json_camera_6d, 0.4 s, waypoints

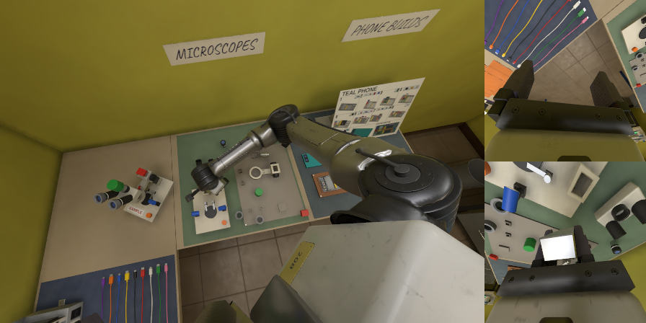R -115 105 762, 7 29 95, -75 -61 24, 30. L -367 404 383, 0 36 93, 64 -71 28, 94. Base. Head -50 69. Camera 1646, 0 -36 -93
{"right": {"position": [-0.115, 0.105, 0.762], "rotation": [-0.654, 0.735, -0.180, -0.753, -0.611, 0.244], "gripper": 0.030}, "left": {"position": [-0.367, 0.404, 0.383], "rotation": [-0.766, -0.599, 0.233, 0.643, -0.714, 0.277], "gripper": 0.094}, "base": [0.000, 0.000, 0.000], "head": [-0.873, 1.200]}

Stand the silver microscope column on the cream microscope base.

{"right": {"position": [-0.132, 0.093, 0.730], "rotation": [-0.205, 0.781, -0.590, -0.978, -0.191, 0.086], "gripper": 0.000}, "left": {"position": [-0.368, 0.404, 0.383], "rotation": [-0.766, -0.599, 0.233, 0.643, -0.714, 0.278], "gripper": 0.094}, "base": [0.000, 0.000, 0.000], "head": [-0.871, 1.199]}
